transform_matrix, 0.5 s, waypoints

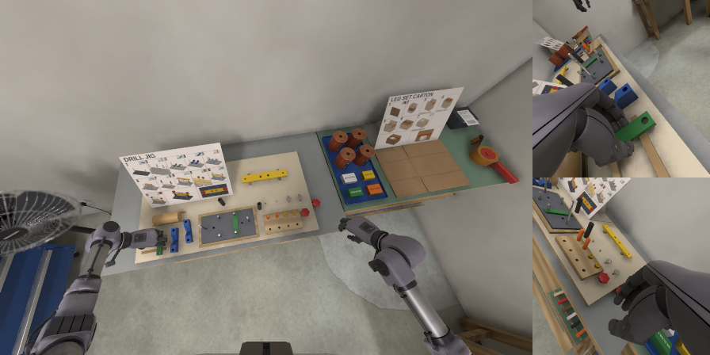R 310 -319 188, 0 0 -100, 82 57 0, 22, tips 15 29 124, 22 66 126, 5 65 125, -11 40 66, -27 38 60. L 278 503 39, 0 0 -100, -17 99 0, 20, tips 15 -30 124, 22 -65 125, 5 -65 125, -11 -40 65, -27 -38 58. Base. Head 0 66. Camera 220 0 928, 41 0 -91, 0 -100 0
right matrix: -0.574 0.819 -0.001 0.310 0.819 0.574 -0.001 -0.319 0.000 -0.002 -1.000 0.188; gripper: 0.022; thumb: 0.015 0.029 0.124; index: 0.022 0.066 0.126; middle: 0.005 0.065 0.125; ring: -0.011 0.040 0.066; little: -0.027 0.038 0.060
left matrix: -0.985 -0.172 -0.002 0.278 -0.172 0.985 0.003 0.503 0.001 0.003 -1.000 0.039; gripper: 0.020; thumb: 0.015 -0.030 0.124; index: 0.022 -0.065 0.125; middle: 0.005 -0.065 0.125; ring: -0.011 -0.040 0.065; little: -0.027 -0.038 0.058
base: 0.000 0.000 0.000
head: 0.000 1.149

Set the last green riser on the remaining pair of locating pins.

right matrix: -0.574 0.819 -0.001 0.310 0.819 0.574 -0.001 -0.320 0.000 -0.002 -1.000 0.188; gripper: 0.021; index: 0.023 0.067 0.125; little: -0.027 0.037 0.059
left matrix: -0.985 -0.172 -0.002 0.277 -0.172 0.985 0.003 0.499 0.001 0.003 -1.000 0.061; gripper: 0.004; thumb: 0.016 -0.044 0.120; index: 0.021 -0.057 0.123; middle: 0.005 -0.058 0.122; ring: -0.011 -0.040 0.059; little: -0.027 -0.038 0.055
